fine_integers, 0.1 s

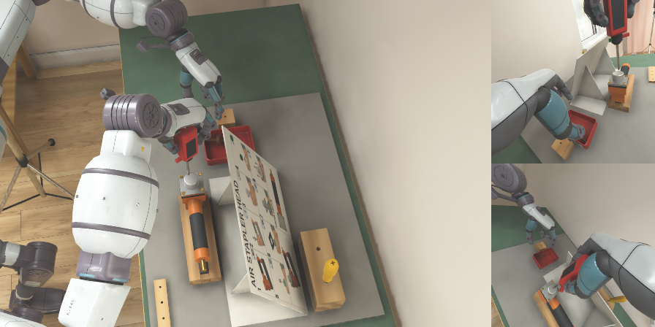R 671 150 351, 0 -1 -100, 74 67 0, 35, tips 22 28 153, 29 84 154, 6 85 154. L 690 353 191, 7 -35 -94, -84 49 -24, 48, tips 22 -11 153, 22 -104 155, 9 -54 93. Base. Camera 816 -545 1465, -1 50 -87, 100 4 2
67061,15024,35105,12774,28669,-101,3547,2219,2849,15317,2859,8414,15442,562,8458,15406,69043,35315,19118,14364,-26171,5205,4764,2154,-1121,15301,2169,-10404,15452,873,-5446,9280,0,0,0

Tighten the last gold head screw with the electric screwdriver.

68612,14076,35205,15066,27442,-129,1996,2404,6591,14104,2885,5870,14565,571,7248,14983,68996,35343,19093,14398,-26176,5204,4718,2152,-1068,15300,2180,-10386,15453,875,-5455,9235,2,6,1
